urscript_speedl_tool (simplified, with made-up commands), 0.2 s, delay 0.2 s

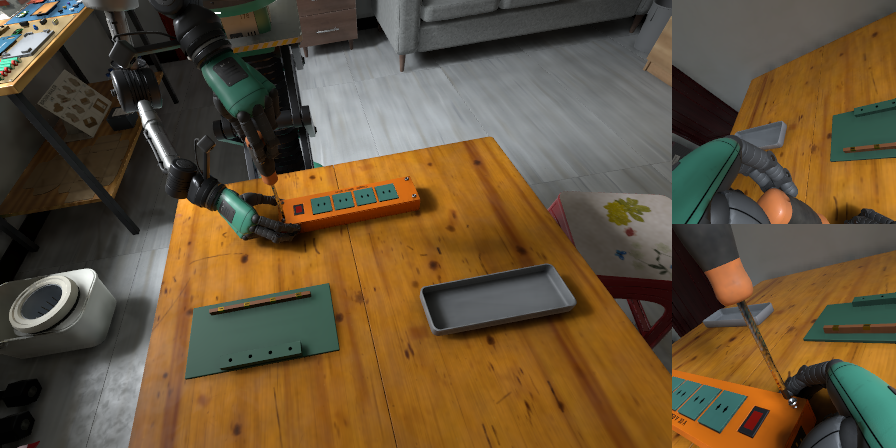R -159 533 476, 78 55 31, 37 0 -93, 68, tips 16 6 124, 24 91 125, 7 89 125, -10 43 56, -22 42 51. L -162 335 447, 6 100 0, -67 3 74, 24, tips 14 -27 124, 23 -65 125, 6 -67 126, -10 -43 56, -21 -38 54. Base. Camera 1237, -8 77 64, 99 10 0

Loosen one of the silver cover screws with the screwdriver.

right: speedl(in_tool([0.000, 0.000, 0.000, 0.00, 0.00, 0.00]), a=5)
right: rq_move(113)
right: set_thumb([0.000, 0.000, 0.000])
right: set_index([0.000, 0.000, 0.000])
right: set_middle([0.000, 0.000, 0.000])
right: set_ring([0.000, 0.000, 0.000])
right: set_little([0.000, 0.000, 0.000])
left: speedl(in_tool([-0.003, 0.009, -0.003, 0.08, 0.05, 1.99]), a=5)
left: rq_move(230)
left: set_thumb([0.000, 0.000, 0.000])
left: set_index([0.000, 0.000, 0.000])
left: set_middle([0.000, 0.000, 0.000])
left: set_ring([0.000, 0.000, 0.000])
left: set_little([0.000, 0.000, 0.000])
set_base([0.000, 0.000, 0.00])
